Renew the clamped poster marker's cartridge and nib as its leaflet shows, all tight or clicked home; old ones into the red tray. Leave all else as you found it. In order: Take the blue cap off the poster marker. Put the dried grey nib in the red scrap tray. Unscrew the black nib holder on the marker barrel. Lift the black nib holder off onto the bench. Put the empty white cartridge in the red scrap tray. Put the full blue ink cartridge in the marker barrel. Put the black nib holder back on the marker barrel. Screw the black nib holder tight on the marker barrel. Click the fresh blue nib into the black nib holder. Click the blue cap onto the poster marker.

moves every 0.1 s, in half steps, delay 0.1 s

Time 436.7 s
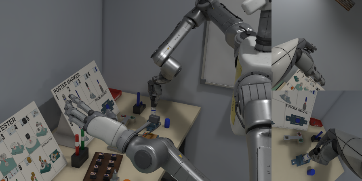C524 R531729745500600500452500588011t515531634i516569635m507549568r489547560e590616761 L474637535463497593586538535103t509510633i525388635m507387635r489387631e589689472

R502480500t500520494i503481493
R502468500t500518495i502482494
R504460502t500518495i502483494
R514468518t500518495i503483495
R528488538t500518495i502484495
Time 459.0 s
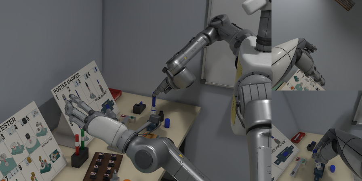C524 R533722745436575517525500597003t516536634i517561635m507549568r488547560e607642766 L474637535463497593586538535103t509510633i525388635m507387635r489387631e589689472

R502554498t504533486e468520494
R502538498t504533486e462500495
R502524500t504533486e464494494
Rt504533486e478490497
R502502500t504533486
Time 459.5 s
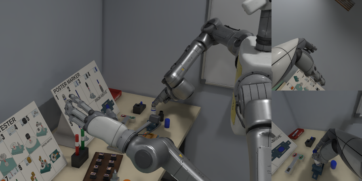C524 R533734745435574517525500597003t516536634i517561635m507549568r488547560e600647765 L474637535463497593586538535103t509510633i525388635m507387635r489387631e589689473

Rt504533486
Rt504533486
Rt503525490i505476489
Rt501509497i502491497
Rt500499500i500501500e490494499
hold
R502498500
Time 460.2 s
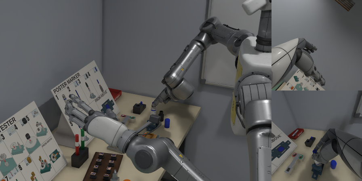C524 R533734745435575517525500597005t516534634i517563636m507549568r488547560e598646765 L474637535463497593586538535103t509510633i525388635m507387635r489387631e589689472

Rt500499500i500500499
R502492500t500498500i500502500
R502478500t499494500i499508500m500499503r500499503
R506466499500500498500t499492500i499512500m500498505r501497507
R521466490497494488500t498491500i499512500m500499508r501497507
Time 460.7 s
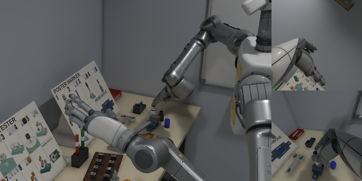C524 R533731745436575517525500597012t515530634i517568635m507548569r489546562e598644765 L474637536463497593586538535103t509510633i525388635m507387635r489387631e589689472

R538476486497490475500i500509500m500500505r500498507
R548492500498488468500i500504500m500500503
R548508518496486467500m499500505r500500503
R536524533496486467500
R523534541496486465500
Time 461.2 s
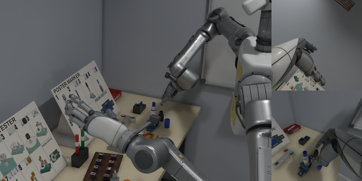C524 R543729746454589509515498599024t514522634i516579635m507547578r489543571e605634766 L474637535463496593586538535103t509510633i525388635m507387635r489387631e589689472

R511540544496486465500m500500501
R501544542496486467500
R493546539496486467500e476506497
R486546535496486467500
R482546532498486469500
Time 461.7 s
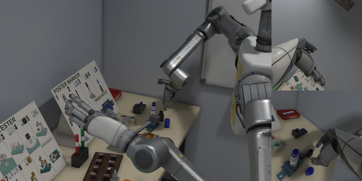C524 R545742757484599502501498600025t514522634i516579635m507547580r489544571e605633766 L474637535463497593585538535103t509510633i525388635m507387635r489387631e589689472

R481542526497488471500
R486524514498494484500
R498506504501498494500
R504498500
hold
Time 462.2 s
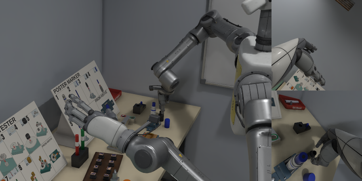C524 R543749761501600500494500600025t514522634i516579635m507547580r489544571e597637765 L474637536463497593586538535103t509510633i525388635m507387635r489387631e589689473

R502502500t501502500i500498500
R502518498t501505500i500495500
R502536498t501505500
R502534498t501505500i500495500
R502524498t501504500i500495500
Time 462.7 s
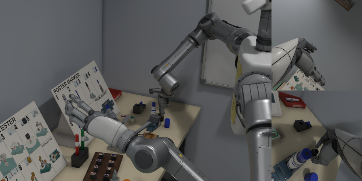C524 R543754761501600500494500600018t515527634i517575635m507547580r489544571e596640765 L474637535463497593586538535103t509510633i525388635m507387635r489387631e589689472

Rt501504500i500495500
R502502498t501504500i500495500
Rt500499500i500499500
Rt500506498i500493498m500500499
Rt501512497i501487496m500500497r500500497
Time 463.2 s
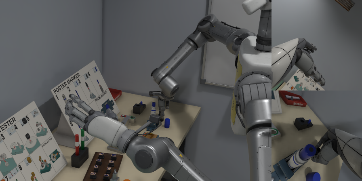C524 R543756761500600500495500600013t515530634i517571636m507547580r489544571e595643764 L474637535463497593585538535103t509510633i525388635m507387635r489387631e589689472

Rt501518495i502483495m500500496
R500496500t501517495r500500497
R500486500t501518495m500500497r500500497
R502472498500498502500t501517495m500500497r500500497
R502452496500490502500t501517495m500500497r500500497
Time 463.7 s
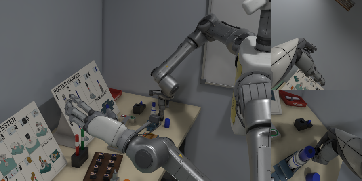C524 R543755761500600500494500600011t515531634i516569635m507547575r489544566e595642764 L474637536463497593586538535103t509510633i525388635m507387635r489387631e589689472

R498434496500482500500t501517495m500500497r500501497
R495420489500476500500t501517495i503484495m500500497r500501497
R490414483500474500500t501517496m500500497r500501497
R483416474500472500500t501517496m500500497r500501498
R476420465500472500500t501516496m500501497
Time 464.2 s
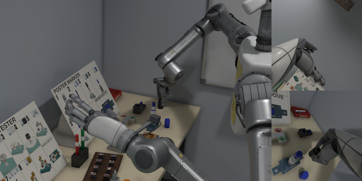C524 R541736758500600500475500597011t515531634i517570635m507547570r489545562e603630766 L474637535463496593585538535103t509510633i525388635m507387635r489387631e589689472

R471432456500474500500t501516495r500502499
R468446452500476500500t501517495m500501499
R471470456498480500500t501517495e480490496
R478490465498486500500t501516495e472498495
R488500480500492500500t501516495
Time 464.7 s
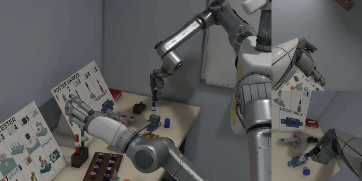C524 R533722747500600500455500589011t515531634i517570635m507548568r489547560e604622765 L474637535463496593586538535103t509510633i525388635m507387635r489387631e589689473

Rt501516495
Rt501516495
Rt501516495
Rt501516495
Rt501516496e488488497
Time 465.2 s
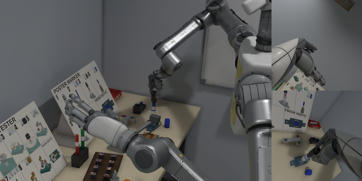C524 R532722745500600500453500588011t515531634i517570635m507548568r489547560e602623765 L474637536463497593585538535103t509510633i525388635m507387635r489387631e589689472

Rt501516496e475474491
Rt501516496e475468491
Rt501517495e471468488
Rt501517495e467466486
Rt501517495e464464484
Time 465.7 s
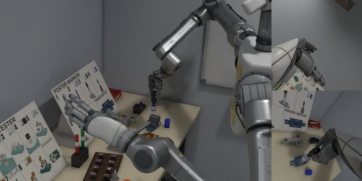C524 R532722745499600500453500588011t515531634i517569635m507548568r489547560e597616763 L474637535463497593585538535103t509510633i525388635m507387635r489387631e589689473

Rt501517495e462464481
Rt501517495e458462479
Rt501517495e455460474
Rt501517495e455462474
Rt501517495
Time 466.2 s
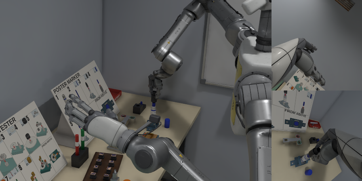C524 R532722745499600500453500588011t515531634i517570635m507548568r489547560e588606758 L474637535463497593585538535103t509510633i525388635m507387635r489387631e589689473

Rt501517495
Rt501517495
Rt501517495
Rt501517495
R500502500t502522493i503478493
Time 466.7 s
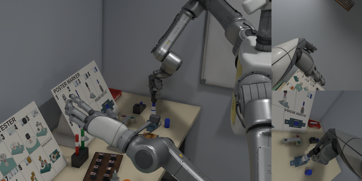C524 R532722745500600500453500588011t515531634i517570635m507548568r489547560e585604756 L474637535463497593586538535103t509510633i525388635m507387635r489387631e589689472

R500508498t502524492i503476491
R500516498t502526491i503475490e494518503
R502524500t502526491e497530508
R504528500t502526491e499534510
R502526500t502526491i504476491e497530508
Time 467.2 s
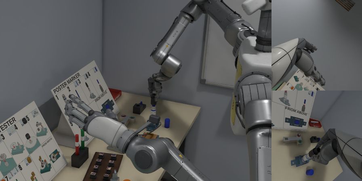C524 R531727745500600500453500588011t515531634i516569635m507548568r489547560e584607757 L474637535463497593586538535103t509510633i525388635m507387635r489387631e589689472

R502520500500506500500t502526491e495528505
R504510500500520500500t502526491e497530506
R502504500500544502500t502526491e482528500
R502504500500578502500t502526491
R502502500498604500500t502526491
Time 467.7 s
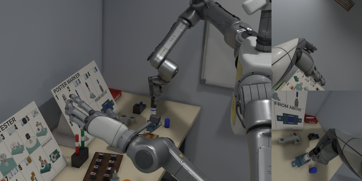C524 R531730745499600500475500597011t515531634i516569635m507548568r489547560e582615758 L474637535463497593585538535103t509510633i525388635m507387635r489387631e589689472

R500502500498612500500t502526491
R502502500500612498500t501526491e448536480
R502502500500614498500t501526491
R502504500500614500500t501526491
R502502502498612500500t501526491
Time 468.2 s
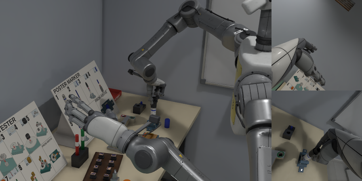C524 R531730745500600500570500571011t515531634i516569635m507548568r489547560e571623755 L474637535463497593586538535103t509510633i525388635m507387635r489387631e589689473

R502502502498612500500t501526491e500532502
R502502502500612502500t501526491
R502502502500614502500t501526491
R502502502498614502500t501526491
R502502502498612502500t501526491
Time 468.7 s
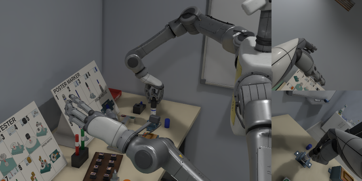C524 R531730745500600501597500475011t515531634i516569635m507548568r489547560e573632756 L474637535463497593586538535103t509510633i525388635m507387635r489387631e589689472

R504502502498612502500t501526491
R504502502498614502500t501526491e565506526 Le496500502
R504502502498614502500t501526491
R504504500500614502500t501526491
R504502500500614502500t501526491
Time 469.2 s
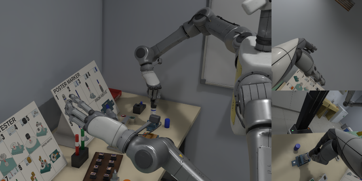C524 R531730745500600500527500404011t515531634i516569635m507548568r489547560e589634763 L474637535463497593586538535103t509510633i525388635m507387635r489387631e589689472

R504502500498614502500t501526491
R504502500498614502500t501526491
R504502500500614502500t501526491
R504502500500614502500t500526491
R504502500500614504500t500526491
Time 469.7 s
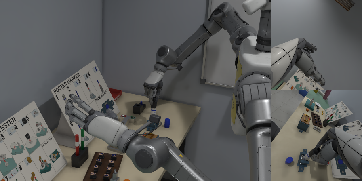C524 R531731745501600500430501428011t515531634i516569635m507548568r489547560e611628767 L474637536463497593586538535103t509510633i525388635m507387635r489387631e589689472

R502502498500612504500t500526491
R502502498500614502500t500526491e502480496
R500502498500614502500t500526491
R504502498500614500500t500527491
R504502498502614500500t500527491
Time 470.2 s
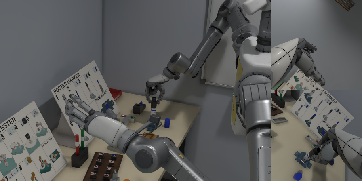C524 R531731745499600499403500525011t515531634i516568635m507548568r489547560e618622766 L474637535463496593585538535103t509510633i525388635m507387635r489387631e589689473

R502502498502612498500t500527490e426532499
R502502498502612498500t500527491
R502502498502612498500t500527490e403534488
R502502498502614498500t500527491
R502502498502596496500t500527490
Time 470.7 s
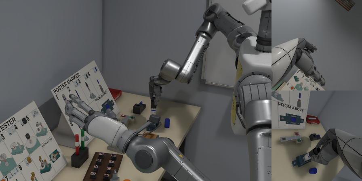C524 R531731745498600499473501596011t515531634i516568635m507548568r489547560e601630765 L474637535463497593585538535103t509510633i525388635m507387635r489387631e589689473

R502502498502552496500t500527490
Rt500527490
Rt500526491
Rt500526491
Rt500516496i503485496
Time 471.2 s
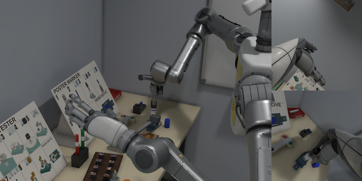C524 R532731745499600500506500600011t515531634i516569635m507548568r489547560e591633763 L474637535463497593585538535103t509510633i525388635m507387635r489387631e589689472

R500498500t500503499i501497499
R500496500500492500500t500499500i500501500
R502498500500478500500e510488503
R502498500500458500500
R502498500500424500500t500500499i500500499
R504498500500398502500t499497500i500503500
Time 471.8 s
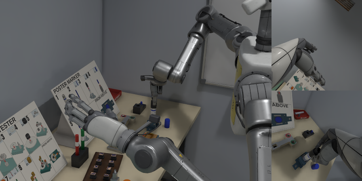C524 R531731745500600500490500599015t515529634i516571635m507548568r489547560e593631764 L474637535463497593586538535103t509510633i525388635m507387635r489387631e589689472

R506498501500388502500t499496500i500504500
R504498500500388502500e582464506
R504498500498386502500t500499500m500499505r500498504
R502498500498386502500m500499506r500499505
R504498500498386502500m500500506r500499506
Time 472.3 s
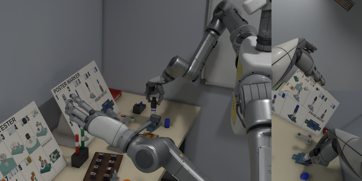C524 R531731745501600501411500546020t514525634i516575635m507548569r489546561e614624766 L474637535463497593585538535103t509510633i525388635m507387635r489387631e589689472

R504498500498386502500m500500507r500499506
R504498502498388500500
R504496502498388500500m500499504r500498504e473526503
R502496500496386500500m500500502r500499502
R504500500498388498500
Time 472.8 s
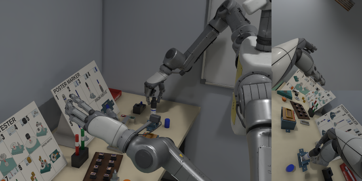C524 R531730745499600501416500445019t514526634i516575635m507547579r489544570e616624766 L474637536463497593586538535103t509510633i525388635m507387635r489387631e589689472

R500498500498388498500
R500496500500386498500
R500496500500388498500e399524482
R500498500500388496500 Le496502500
R498496498502388496500
